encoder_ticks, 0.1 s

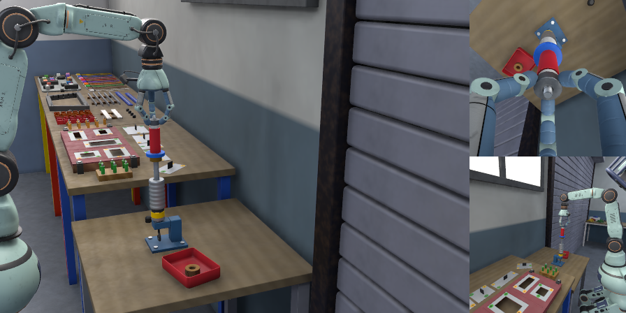R joints 12 -2 90 2 81 -22, 397 -81 405, -1 0 -100, 99 16 -1, 28, tips 0 -22 146, 19 11 145, -19 11 145. Torso joints 166. Base. Camera -319 -1431 753, 57 77 -29, 80 -60 0
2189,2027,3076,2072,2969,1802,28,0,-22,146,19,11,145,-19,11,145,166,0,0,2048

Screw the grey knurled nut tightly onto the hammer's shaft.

2189,2027,3074,2074,2971,2121,13,0,-8,140,3,3,137,-3,1,137,166,0,0,2048
